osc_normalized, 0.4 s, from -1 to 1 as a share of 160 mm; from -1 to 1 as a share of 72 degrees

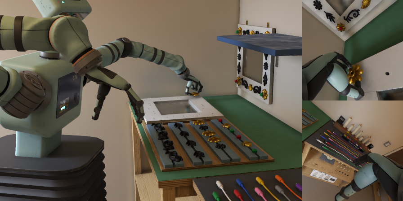R 398 -393 263, 0 0 -100, 100 0 0, 81, tips 13 -10 103, 18 89 104, 3 90 105. L 448 751 39, 2 0 -100, -71 -70 -2, 28, tips 13 -12 91, 13 -67 92, 5 -38 52. Base. Camera 638 -1148 495, -21 95 -24, 98 21 -3

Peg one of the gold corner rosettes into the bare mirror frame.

[0.000, 0.000, 0.000, 0.000, 0.000, 0.000, -1.00, 0.000, 0.000, 0.000, 0.000, 0.000, 0.000, 0.000, 0.000, 0.000, -0.001, -0.004, -0.027, 0.000, 0.000, 0.000, 0.67, 0.000, 0.000, 0.000, 0.000, 0.000, 0.000, 0.000, 0.000, 0.000, 0.000, 0.000, 0.000]
